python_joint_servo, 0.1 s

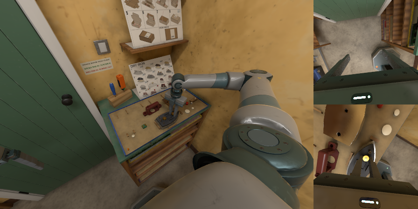R joints 69 74 -81 123 79 -84 -59, 456 -412 60, 0 0 -100, -95 -30 0, 24. L joints 74 63 -71 122 87 -98 57, 496 344 143, 0 0 -100, 0 -100 0, 128. Torso joints 734. Base. Head -34 44. Camera 122 -46 622, 59 -40 -70, -56 -83 0
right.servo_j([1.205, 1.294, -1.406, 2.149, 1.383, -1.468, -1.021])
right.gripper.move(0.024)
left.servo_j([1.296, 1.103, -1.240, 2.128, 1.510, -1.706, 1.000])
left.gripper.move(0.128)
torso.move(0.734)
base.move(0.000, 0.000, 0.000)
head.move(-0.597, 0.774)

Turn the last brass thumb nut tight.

right.servo_j([1.198, 1.292, -1.396, 2.145, 1.384, -1.472, -0.867])
right.gripper.move(0.013)
